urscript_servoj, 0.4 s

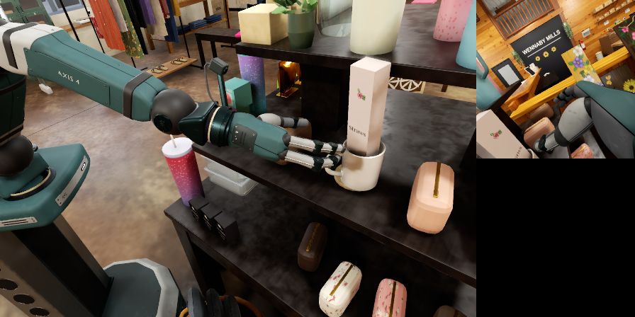R joints 21 33 83 -10 79, 797 -249 215, 90 28 -33, 29 -96 -1, 80, tips 15 -1 125, 21 94 126, 4 94 125. Torso joints 602. Camera 687 -625 474, -4 80 -60, 99 -5 -13
servoj([0.3725, 0.5689, 1.4524, -0.1820, 1.3743])
rq_move(41)
set_thumb([0.015, -0.001, 0.125])
set_index([0.021, 0.094, 0.126])
set_middle([0.004, 0.094, 0.125])
set_torso([0.602])

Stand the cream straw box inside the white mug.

halt
